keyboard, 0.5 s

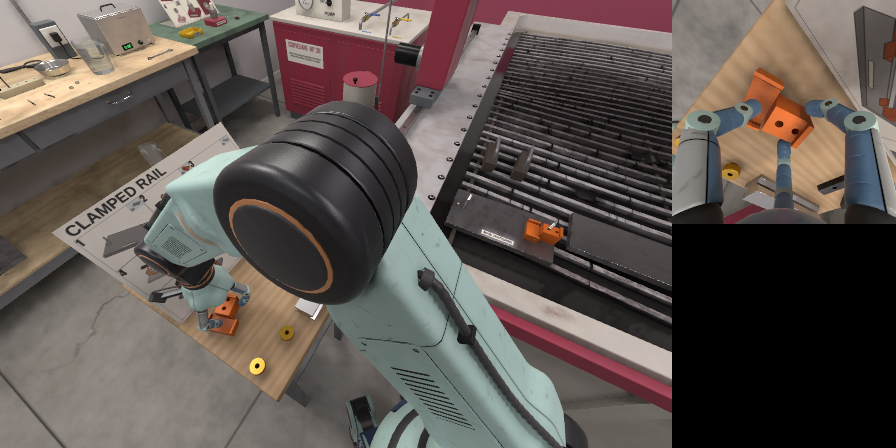R -256 598 226, 0 100 0, 21 0 98, 56, tips 0 -37 147, 31 18 146, -31 18 146. Base. Head -12 52. Camera 1512, 0 79 62, 100 0 0

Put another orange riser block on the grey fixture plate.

> f3 x7 thumb 0 4 0 index -3 -2 0 middle 3 -1 0
